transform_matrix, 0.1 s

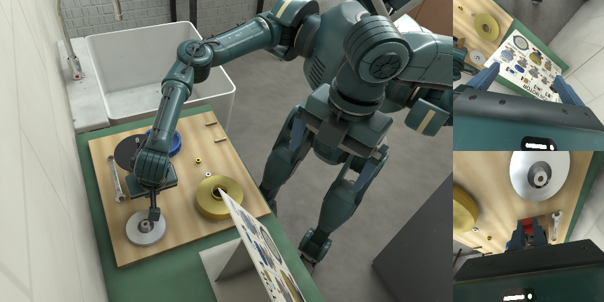R 581 -215 90, -16 -33 -93, 91 -42 0, 17. L 471 134 413, 0 0 -100, 0 100 0, 110. Base. Camera 866 233 839, -52 -40 -75, -66 74 6
right matrix: 0.393 0.906 -0.158 0.581 0.843 -0.424 -0.330 -0.215 -0.366 -0.003 -0.931 0.090; gripper: 0.017
left matrix: -1.000 -0.002 0.001 0.471 -0.002 1.000 -0.001 0.134 -0.001 -0.001 -1.000 0.413; gripper: 0.110
base: 0.000 0.000 0.000

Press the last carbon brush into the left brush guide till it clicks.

right matrix: 0.391 0.906 -0.163 0.579 0.840 -0.424 -0.339 -0.221 -0.376 -0.004 -0.927 0.090; gripper: 0.000
